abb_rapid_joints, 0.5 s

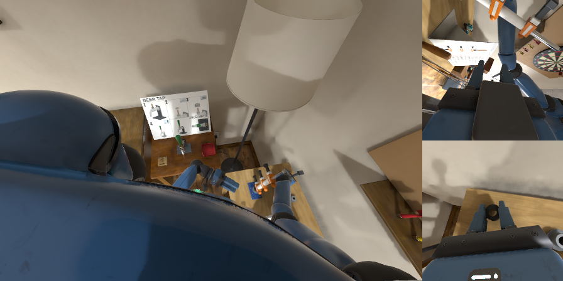R joints 8 10 48 -52 -25 -111, 549 -357 39, 57 -41 -71, -59 -81 0, 29. L joints -6 -21 95 86 -87 1, 265 -26 256, -6 -99 -9, 29 -11 95, 38. Torso joints 788. Base. Camera 90 27 996, 44 20 -87, 41 -91 0
T_ROB_R: MoveAbsJ [8.1,9.8,47.5,-51.5,-24.9,-110.7], vmax, fine, tool0;
T_ROB_R: g_MoveTo 28.8;
T_ROB_L: MoveAbsJ [-5.8,-21.0,94.9,85.6,-86.5,1.1], vmax, fine, tool0;
T_ROB_L: g_MoveTo 38.0;
Set_torso [787.7];
Set_base [0.0,0.0,0.0];

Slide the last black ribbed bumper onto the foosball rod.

T_ROB_R: MoveAbsJ [10.3,-0.6,77.8,-23.5,-39.7,-142.0], vmax, fine, tool0;
T_ROB_R: g_MoveTo 0.0;
Set_base [0.1,0.0,0.0];
